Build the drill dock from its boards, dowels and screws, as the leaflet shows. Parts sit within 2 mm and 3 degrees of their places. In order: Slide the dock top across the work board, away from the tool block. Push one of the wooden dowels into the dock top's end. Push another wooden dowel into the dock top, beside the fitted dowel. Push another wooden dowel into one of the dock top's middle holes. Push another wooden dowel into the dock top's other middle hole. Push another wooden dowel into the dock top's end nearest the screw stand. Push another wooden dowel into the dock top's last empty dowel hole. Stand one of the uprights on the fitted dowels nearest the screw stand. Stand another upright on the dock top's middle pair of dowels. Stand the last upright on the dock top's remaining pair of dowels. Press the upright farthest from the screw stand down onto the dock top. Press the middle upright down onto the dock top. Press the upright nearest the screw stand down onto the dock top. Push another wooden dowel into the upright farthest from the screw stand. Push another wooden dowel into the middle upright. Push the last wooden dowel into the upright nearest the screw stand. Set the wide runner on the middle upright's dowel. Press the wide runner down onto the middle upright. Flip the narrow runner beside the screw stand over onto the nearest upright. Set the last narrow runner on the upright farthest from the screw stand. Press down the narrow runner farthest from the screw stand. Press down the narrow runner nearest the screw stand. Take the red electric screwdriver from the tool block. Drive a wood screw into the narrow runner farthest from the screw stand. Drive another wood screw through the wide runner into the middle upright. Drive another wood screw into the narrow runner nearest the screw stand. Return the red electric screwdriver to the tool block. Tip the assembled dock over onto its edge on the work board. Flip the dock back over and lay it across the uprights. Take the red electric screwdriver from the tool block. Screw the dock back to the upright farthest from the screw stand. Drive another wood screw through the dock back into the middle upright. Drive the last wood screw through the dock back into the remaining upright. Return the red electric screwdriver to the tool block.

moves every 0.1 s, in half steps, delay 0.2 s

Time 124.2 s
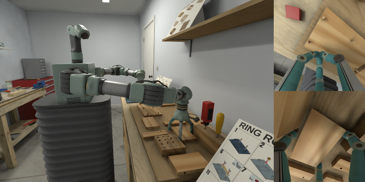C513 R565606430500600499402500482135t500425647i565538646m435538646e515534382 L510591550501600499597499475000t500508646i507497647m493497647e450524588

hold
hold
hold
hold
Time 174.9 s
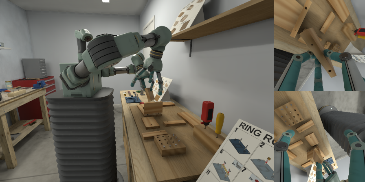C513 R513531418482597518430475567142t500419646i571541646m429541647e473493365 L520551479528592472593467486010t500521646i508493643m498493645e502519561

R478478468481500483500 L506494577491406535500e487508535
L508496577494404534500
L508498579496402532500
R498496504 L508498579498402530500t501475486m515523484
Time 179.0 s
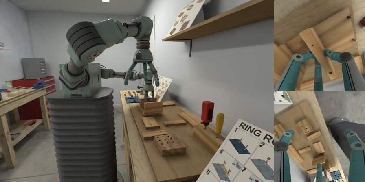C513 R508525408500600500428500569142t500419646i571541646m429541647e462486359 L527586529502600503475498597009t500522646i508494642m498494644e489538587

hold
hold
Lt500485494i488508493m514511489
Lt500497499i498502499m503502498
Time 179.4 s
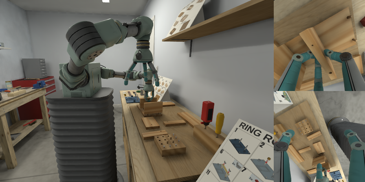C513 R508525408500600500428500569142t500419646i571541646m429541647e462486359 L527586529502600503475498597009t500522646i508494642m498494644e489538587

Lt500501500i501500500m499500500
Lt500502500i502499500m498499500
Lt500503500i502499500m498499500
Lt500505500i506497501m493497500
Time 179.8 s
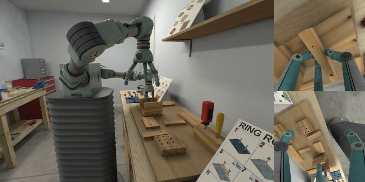C513 R508525408500600500428500569142t500419646i571541646m429541647e462486359 L527588529501600503475498597013t500524647i510493643m496493645e489539586

Lt500509499i511494502m479491500
L498498502t500505500i511494503m480493501
Lt500501500i509496502m486495501
Lt500497500m495499501
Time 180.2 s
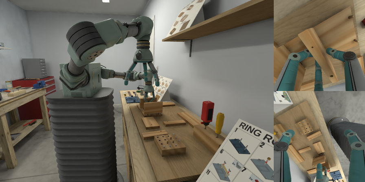C513 R508525408500600500428500569142t500419646i571541646m429541647e461486359 L526588529501600503475498597032t500532646i517489644m484488645e489540587

L498488500t500497500i503499501
L498460500
L498430500
L498404500
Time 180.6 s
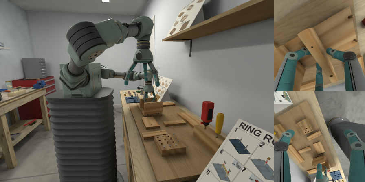C513 R508525408500600500428500569142t500419646i571541646m429541647e461486359 L527588529501600502475498597041t500530646i524486646m475485646e489540587

L496396500
L496404500
L496422500
L498452502
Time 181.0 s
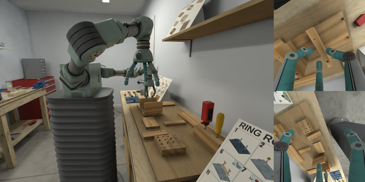C513 R508525408500600500428500569142t500419646i571541646m429541647e461486359 L527573529501600502475498597041t500529646i524486647m475485646e490531587

hold
L498492502
hold
hold
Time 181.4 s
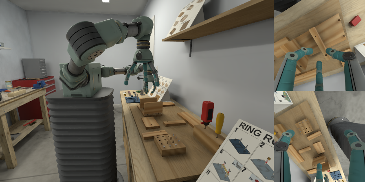C513 R508525408500600500428500569142t500419646i571541646m429541647e461486359 L526566529501600502475498597041t500529646i524486647m475485646e491524586

B500501503
B500505513
B500512530
B499520547
B499525560
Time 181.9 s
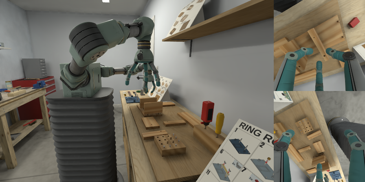C513 R510525411500600500426500568142t500419646i571541646m429541647e463486361 L525566532501600503473497596041t500529646i524486647m475485646e490524588

B499528568
B498528570
B498527566
B499523556
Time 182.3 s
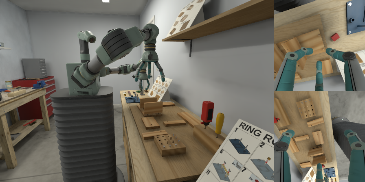C513 R520525442500600500416500554142t500419646i571541646m429541647e481485381 L514566564501600502457498590041t500529646i524486647m475485646e471524610

B499517542
B499509524
B500505512
B503506517
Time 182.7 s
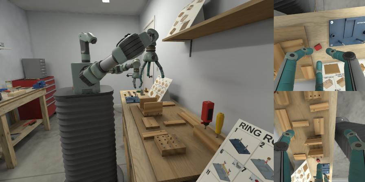C513 R523525468500600499409500541142t500419646i571541646m429541647e495486404 L500566588501600502444498583041t500529646i524486647m475485646e449524628

B505513533
B507520550
B508525562
B508527569
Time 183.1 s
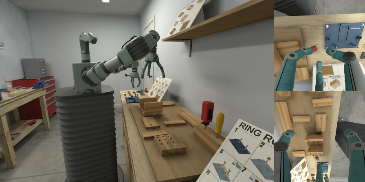C513 R526526477500600501406500535142t500419646i571541646m429541647e501486413 L495565595500600504439497579041t500529646i524486647m475485646e441524634

B508528569
B507526563
B506521552
B504514536
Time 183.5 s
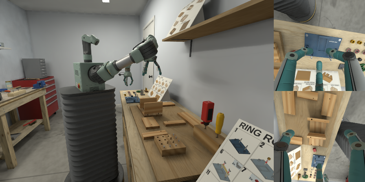C513 R526525517500600499401500516142t500419646i571541646m429541647e515485445 L473566627500600502425498566041t500529646i524486647m475485646e414524651

B502506518
hold
hold
hold
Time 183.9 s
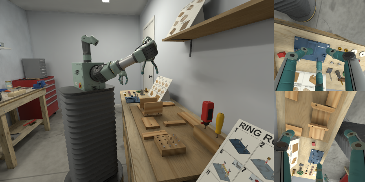C513 R524525532500600499400500507142t500419646i571541646m429541647e520486463 L461566637500600502419498559041t500529646i524486647m475485646e398524657

hold
hold
hold
hold
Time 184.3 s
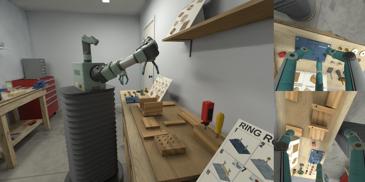C513 R525525531500600500400500507142t500419646i571541646m429541647e520486464 L462566636499600503419498559041t500529646i524486647m475485646e398524657

hold
hold
R510514505500488500500t500505500i495497500m504498500
R523532516500474500500
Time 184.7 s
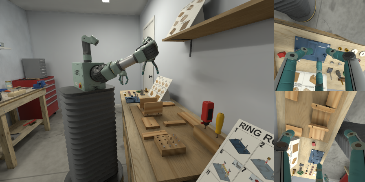C513 R524525531500600500400500507142t500419646i571541646m429541647e520486464 L462566636499600503419498559041t500529646i524486647m475485646e398524657

R542562531500452500500t500505500i496498500m504498500
R559582542500434500500t500503502i495497502m504497502
R569598549500424500500t500514503i481489504m518489504
R574602552500418500500t500503501i494497502m505497502
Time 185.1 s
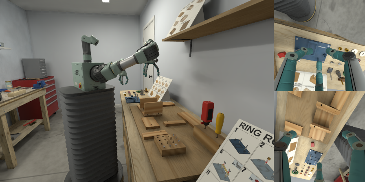C513 R529531534500600500400500491136t500424647i565538646m434538647e521488465 L462566636499600503419498559041t500529646i524486647m475485646e398524657

R574604552502418498500t500510502i485492502m515492502
R574604552502418498500t500492497i511506497m491506496
R574604552502418498500
R574604552502418498500
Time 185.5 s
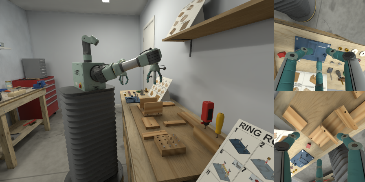C513 R541548542499600499414499449109t500434650i552530650m447531650e525494473 L462566636499600503419498559041t500529646i524486647m475485646e398524657

R574606552502416498500t500497499i505503498
R574606552502416498500
R574606552502416498500m499500500
R576604552500418498500
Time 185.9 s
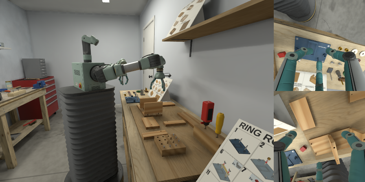C513 R554565550499600500445499416134t500424646i565537647m436538646e528502483 L462566636499600503419498559041t500529646i524486647m475485646e398524657

R574604552500418498500
R573600549502420498500
R561586543502430498500
R548566534502444498500
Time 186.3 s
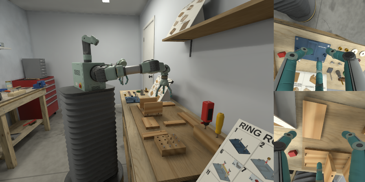C513 R566582558499600499488499401135t500424646i565537646m435538646e530512497 L462566636499600503419498559041t500529646i524486647m475485646e398524657

R529538520502466498500
R513518509
hold
hold
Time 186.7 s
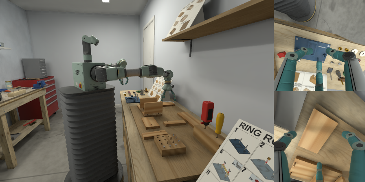C513 R575593564499600500518500402135t500424646i565537646m435538646e528521511 L462566636499600503419498559041t500529646i524486647m475485646e398524657

hold
hold
R498518498
R500538498498500498500
R500552498
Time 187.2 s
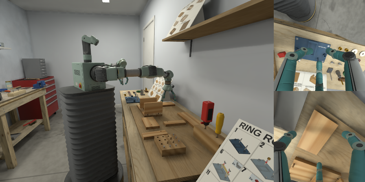C513 R575594564500600500519500402135t500424646i565537646m435538646e527522512 L462566636499600503419498559041t500529646i524486647m475485646e398524657

R500550498
R498544498
R496538498
R496524496
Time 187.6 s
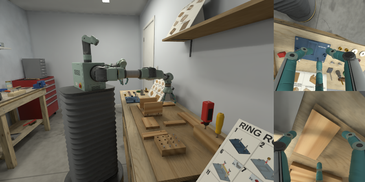C513 R576601564500600499519499402135t500424646i565537646m435538646e527527514 L462566636499600503419498559041t500529646i524486647m475485646e398524657

R496512496
hold
R494498498
hold
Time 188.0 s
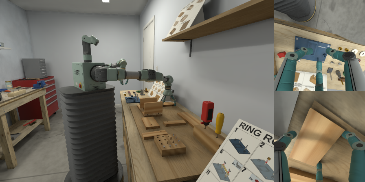C513 R576606564500600499519499402135t500424646i565537646m435538646e526530516 L462566636499600503419498559041t500529646i524486647m475485646e398524657

hold
hold
hold
R494494496
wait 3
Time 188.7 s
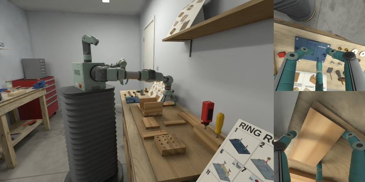C513 R576606564500600500519499402135t500424646i565537646m435538646e526530516 L462566636499600503419498559041t500529646i524486647m475485646e398524657

Rt500505500i496498500m504498500 Li499501500
Rt500506500i495497500m505497500 Lt500496499i495503498m505503498
Rt500505500i495497500 Lt500500501i499500500m500501500
Rt500503500i495497500m504497500 Lt500500501i501499500
Rt500497500i495497500m505497500 Lt500501500m498499501
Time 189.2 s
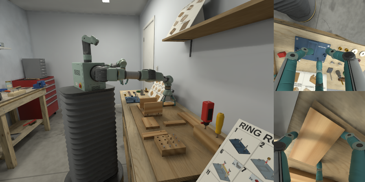C513 R576606564500600499519499402125t500429646i561535646m439535647e526530515 L462566636499600503419498559037t500527646i522487646m477487646e398524657

Ri495497500
Ri495497500m505497500
Ri495497500m505497500
Ri495497500m505497500
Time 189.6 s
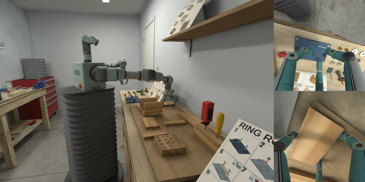C513 R576606564500600499519499402119t500427646i555532646m444533646e526530515 L462566636499600503419498559040t500528646i524486646m476486646e398524657

Ri495497500m505497500
Ri500499500m505497500
Rm505497500
Rm505497500
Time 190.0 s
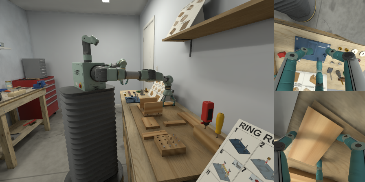C513 R576606564500600500519499402113t500425646i551530646m449530646e526530515 L462566636499600503419498559040t500528646i524486646m476486646e398524657

Rm505496500
hold
Rt500515501i490494500m507494500
Rt500524502i481489500m516489499
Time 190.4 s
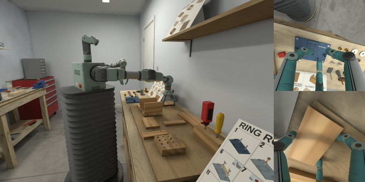C513 R576606564500600500519499402111t500425646i552530646m453529646e526530515 L462566636499600503419498559040t500528646i524486646m476486646e398524657

Rt500529501i475485497m523484496
R494494498i481484497m521482496
R494474496t500526501i488482498m513482497
R492452495i492481498m508483498
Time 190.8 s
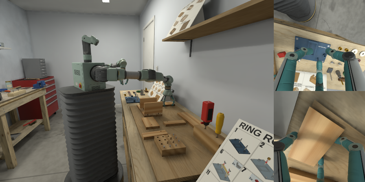C513 R576606564500600499519499402095t500429646i539530646m464528646e526530515 L462566636499600503419498559040t500528646i524486646m476486646e398524657

R485434491500502500500i493480498m507482498
R473424484502504502500
R456412473502506504500i493480498m506481498
R441400462500510506500i494480498m505481498
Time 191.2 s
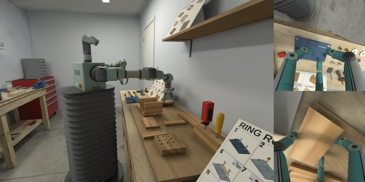C513 R575599564501600500519499402094t500428645i539529646m465527646e527526513 L462566636499600503419498559040t500528646i524486646m476486646e398524657

R429392457499510508500
R423388454499512510500i495480498m504481498 L498494496500502500500
R421386454499512510500 L501478488500510500500
R421388456499514512500i496479498m503481498 L504456476500520498500
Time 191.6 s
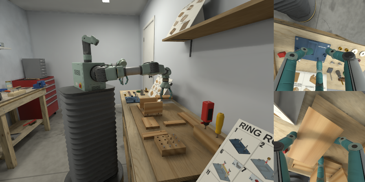C513 R566584558498600500514500401095t500427645i539528647m465527647e530515500 L462566636499600503419498559040t500528646i524486646m476486646e398524657

R417396458497518514500 L507424456500534496500
R412408464495524520500i497479497m501481497 L511400439500548496500
R404426469490534527500 L516382425500562494500
R397442476485544535500 L518378419500570494500
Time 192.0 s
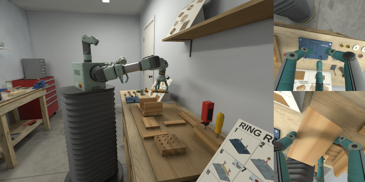C513 R553567552492600500506500400095t500427645i540527647m464526647e529505488 L463559632501600503427499568040t500528646i524486646m476486646e399520657

R389460482481556543500 L518392419502574494500
R382472489478566549500 L516414421502578494500
R376486493472570554500 L516444423504582494500
R374494495468572556500 L516470423505588492500
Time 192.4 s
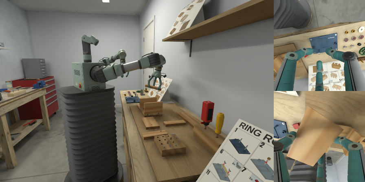C513 R537559548473596497481492402095t500426645i540527646m464525646e528500483 L466540619505600502457500590040t500528646i524486646m476486646e405506653

R372498497462572557500 L516486421507594490500
R372500497456570557500 L516494421507600490500
R370500499452566559500i496481498 L516496417509604491500
R372502499446562558500 L516498417511604491500e546498473
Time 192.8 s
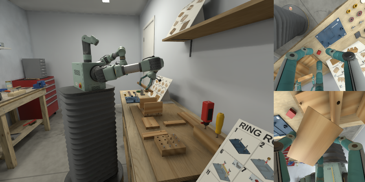C513 R516558548444583498451466420095t500426645i540526646m464525646e529506481 L469535607510599502505498600040t500528646i524486646m476486646e411500648

R374502501441556560500e506560494 L516498415513604489500e546496471
R381502507439552560500e504560500 L516500415515604489500
R402502521442546558500 L518500413517604489500
R429500535444542552500 L519498407517602489500
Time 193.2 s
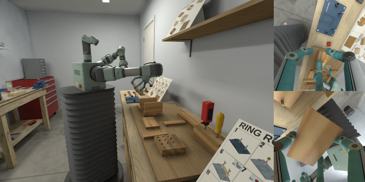C513 R495558548420560500447430453095t500426645i540527647m464525646e530516478 L472535593516599501559490580040t500528646i524486646m476486646e418498644

R464500554453534545500 L521498399519602489500
R493500568459526535500 L524500391519600489500
R515502571470516526500 L526514398519590489500
R523500564479510518500 L527528412515574491500
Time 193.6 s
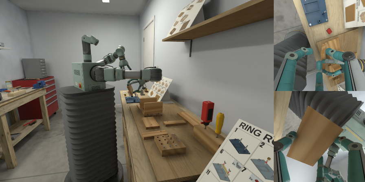C513 R485557554407536506464408488095t500426645i540526647m464525646e531524480 L476535578522598500592480534040t500528646i524486646m476486646e426495637

R517498541487506511500 L522542441511548493500
R506496523 L516548469504526496500
R499496508 L509536489
hold
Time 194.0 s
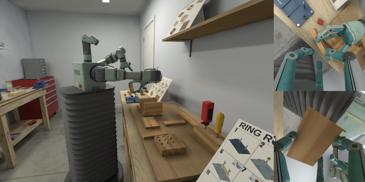C513 R489557563404526507474404502095t500426645i540526647m464525646e531528491 L480540565526597499596474495040t500528646i524486646m476486646e435494628

hold
hold
hold
hold
hold
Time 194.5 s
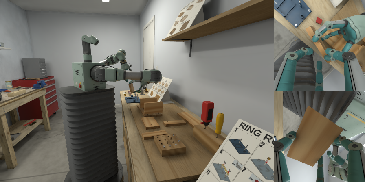C513 R489557564404526508474403502095t500426645i540526647m464525646e531528492 L481544564526596498596474492040t500528646i524486646m476486646e437497627

R498498502
hold
hold
R496498500t500530503m501482498
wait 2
L504518506498500500500
L509538511498500502500
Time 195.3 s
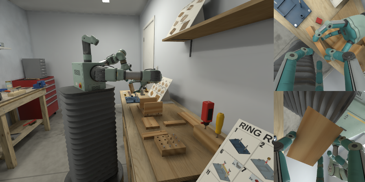C513 R489558564404526508474403502095t500426645i540526647m464525646e531528492 L481544564526596498596474492040t500528646i524486646m476486646e437497627

L513554511496500502500
L513554509
L512550505
L508544501e510544501
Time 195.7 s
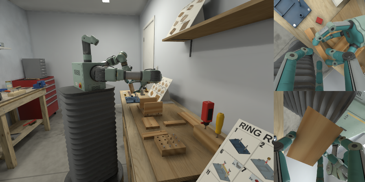C513 R489558564404526508474403502095t500426645i540526647m464525646e531528492 L483550565525597496596475493040t500528646i524486646m476486646e437501629

L504530498
L500516498
hold
hold
